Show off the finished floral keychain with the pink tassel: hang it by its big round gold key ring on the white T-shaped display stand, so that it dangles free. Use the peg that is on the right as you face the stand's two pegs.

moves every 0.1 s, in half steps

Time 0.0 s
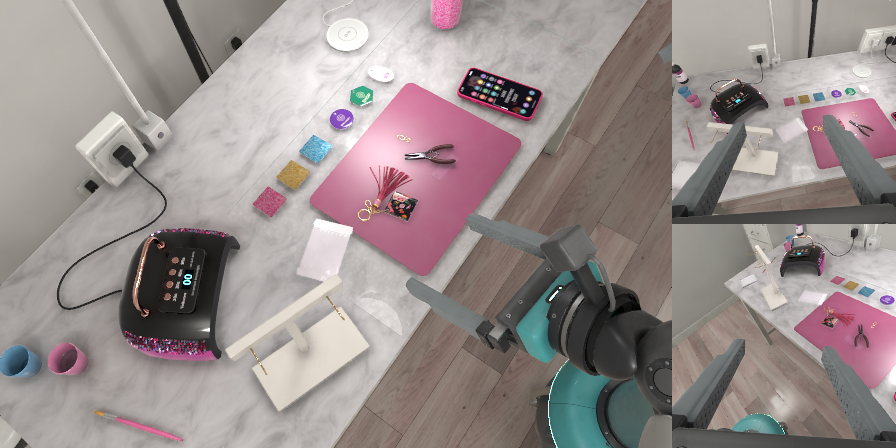C564 R600650370422554469485532593080e695664383 L517631303441556558569497572080e556634211

hold
L497506503
L492514509500498500494
L484528522501496497500
L474546534501494497492
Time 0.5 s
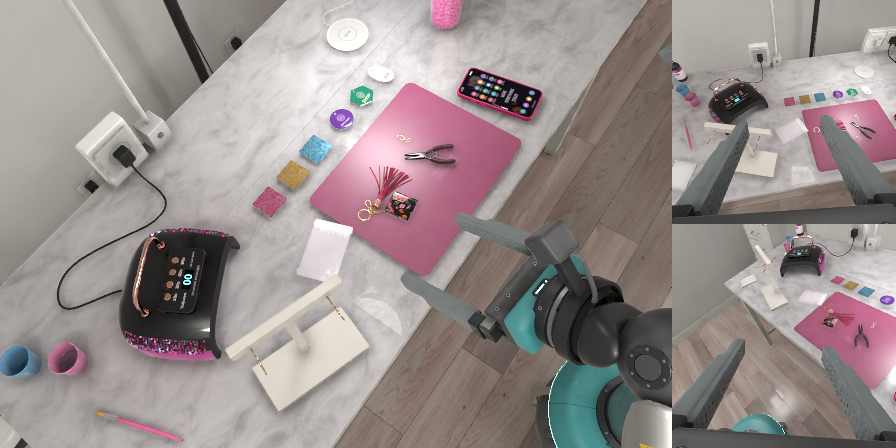C564 R600650370422554469485532593080e695664383 L514635306441556557568496574069e555634212

L465560546501492497500
L461568551501488497494
L463570553501488496500
L465566552501488496500
L466560548501488496494
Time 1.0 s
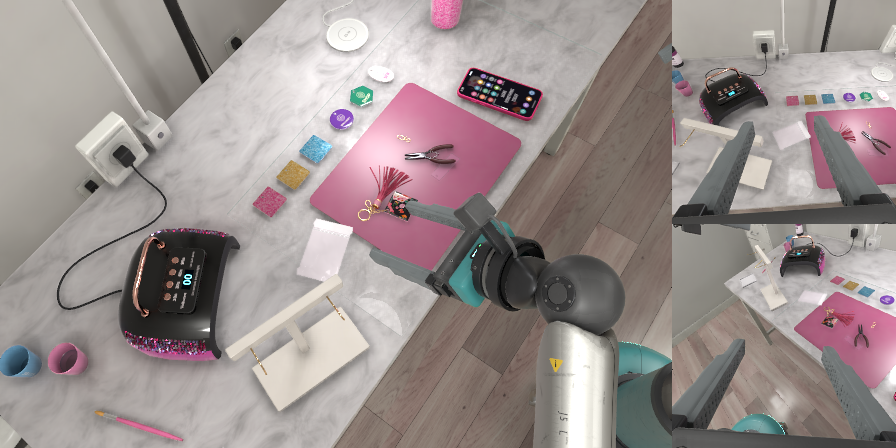C564 R600650370422554469485532593080e695664383 L504653320437558551559494580057e543640224

L468556543501486496500e438622597
L470556542501484496500e460602592
L474554549501484496495
L473564556497480492500
L469570563498476488494
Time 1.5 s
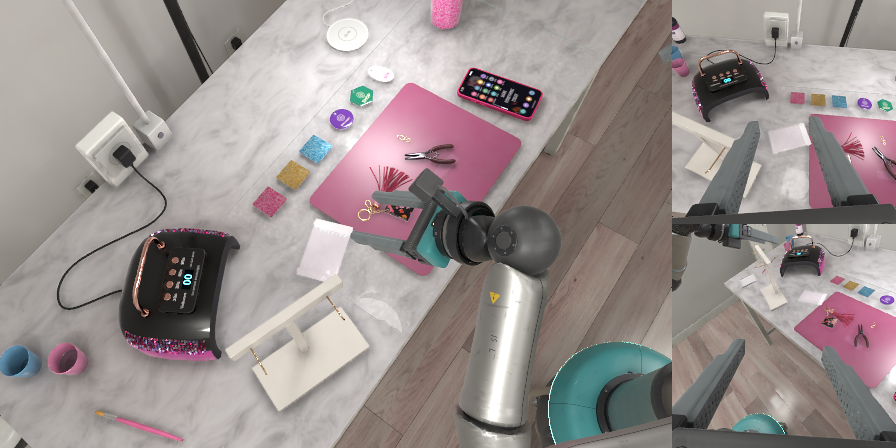C564 R600650370422554469485532594080e695664383 L497670333434563540545491589046e533665248

L471572569498474488500
L476568567496472489496
L480566566495470487500
L483560563497468484497
L488554559496468482500
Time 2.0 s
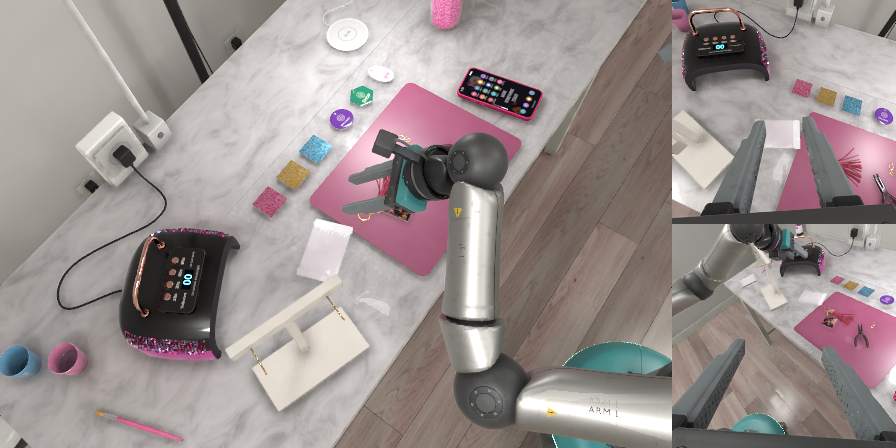C564 R600650370422555469485532594080e695664383 L491688350434573519518491598037e534675277

L493546555494468483497
L497540552495468485500
L500536549497468484500
L503532546497470484500
L506528542495472485500
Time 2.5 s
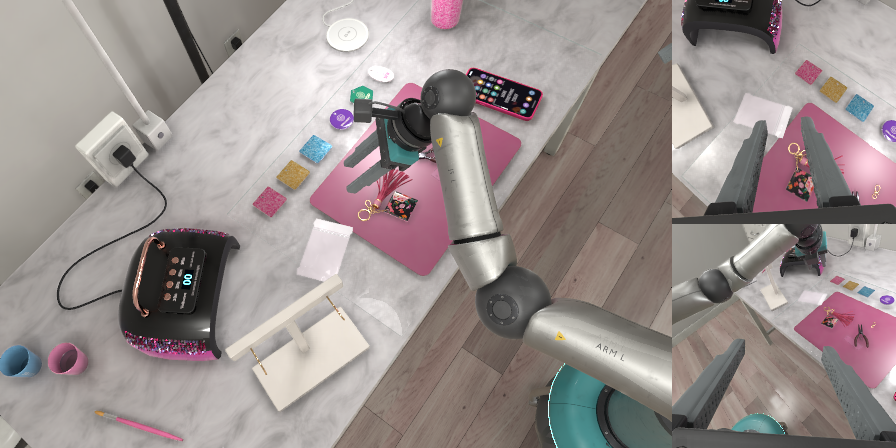C564 R600650370422555469485532594080e695664383 L491698363444583497488496599034e543670302

L507522538495474485500
L506518530496478489497
L505512520497484492500
L503508509501492496500
hold
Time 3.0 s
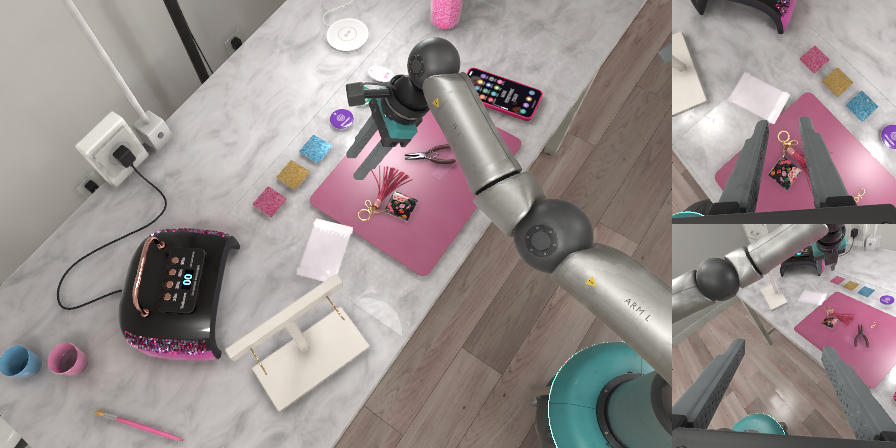C564 R600650370422554469485532593080e695664383 L493701369452587487473500596031e554658319

hold
hold
hold
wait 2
R500502500 L500502500
R500510500e500512500 L500512500e504506507
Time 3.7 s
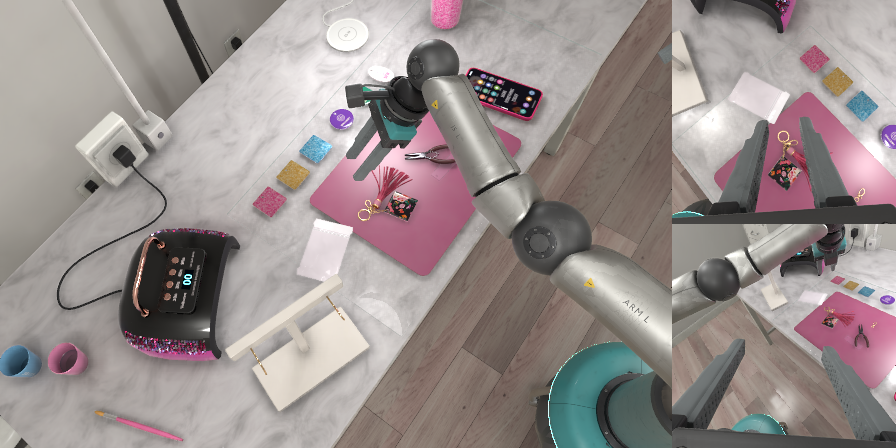C564 R600650370422554469485532593080e695664383 L493702369452587487473499596031e554658318

R500524500e502524499 L500524500e504518507
R500538500e504532501 L500538500e501530504
R500542500e506536500 L500542500500500500500e500536500
R500536500e500534500 L500536500e500534500
R500530500e498532501 L500528500e500530500
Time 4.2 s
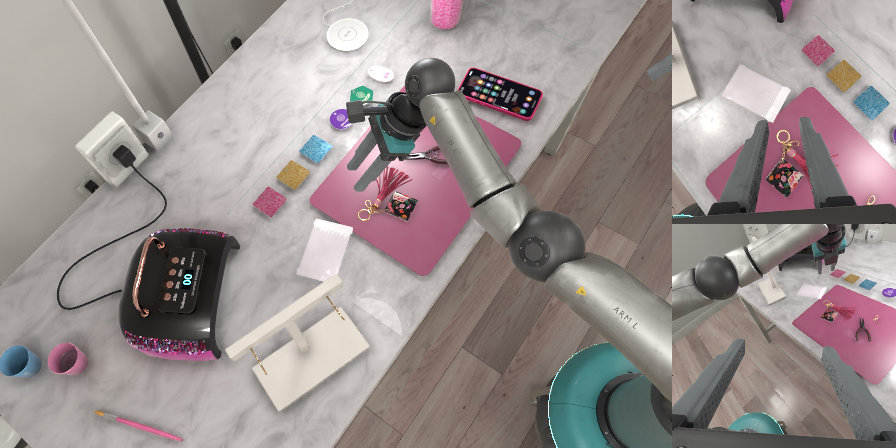C564 R600660370422555469485532593080e695672383 L493711369452587487473500596031e554666319

R500530500e500530500 L500530500e499530503
R500532500e501532502 L500532500e500532500
R500536500e500536500 L500536500e499536503
R500536500e500536500 L500536500e500536500
R500532500e498532501 L500532500e500532500
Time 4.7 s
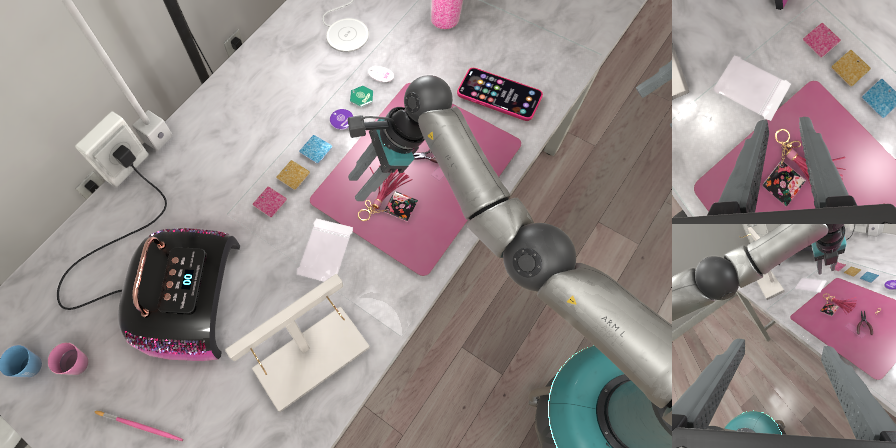C564 R600668370422554469485532593080e695681383 L493720369452587487473500596031e554675319

R500532500e500532500 L500532500e499532503
R500532500e500534500 L500532500e500532500
R500530500e498532501 L500530500e500530500
R500530500e500530500 L500528500e500530500
R500530500e500530500 L500530500e500530500
